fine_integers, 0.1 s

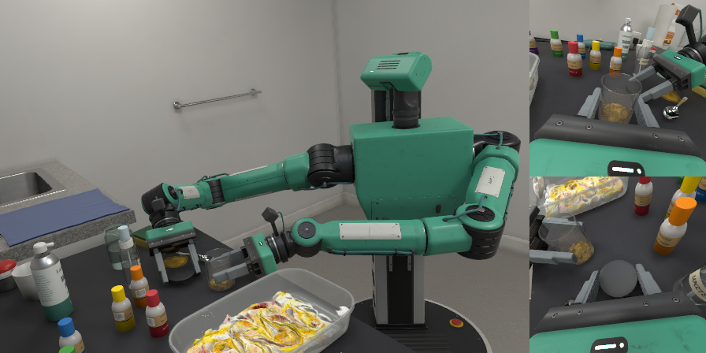R 505 -587 15, 67 39 -63, 50 -86 0, 63. L 530 -492 39, 32 -93 -17, -94 -33 -1, 57. Camera 1289 -248 480, -94 -15 -29, -12 99 -10
50491,-58713,1547,-25656,-6932,-12151,6310,52963,-49208,3909,15926,-11417,13522,5701

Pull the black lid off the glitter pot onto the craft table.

50543,-58680,1501,-25662,-6943,-12143,8010,52975,-49208,3892,15932,-11438,13530,4000
